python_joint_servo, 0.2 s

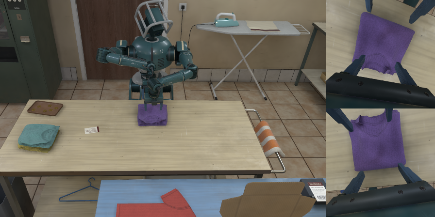R joints 113 17 -104 116 94 -75 93, 375 -5 952, 23 2 -97, 9 -100 0, 95. L joints 95 6 -90 61 105 -99 -119, 502 7 952, -22 -2 -97, -9 100 0, 85. Torso joints 339. Base. Camera 1992 -24 2050, -80 5 -59, 4 100 3
right.servo_j([1.980, 0.294, -1.816, 2.031, 1.634, -1.306, 1.617])
right.gripper.move(0.095)
left.servo_j([1.651, 0.112, -1.565, 1.065, 1.829, -1.736, -2.075])
left.gripper.move(0.085)
torso.move(0.339)
base.move(0.000, 0.000, 0.000)

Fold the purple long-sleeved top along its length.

right.servo_j([1.986, 0.245, -1.821, 2.012, 1.645, -1.314, 1.727])
left.servo_j([1.647, 0.093, -1.565, 1.067, 1.819, -1.746, -2.142])
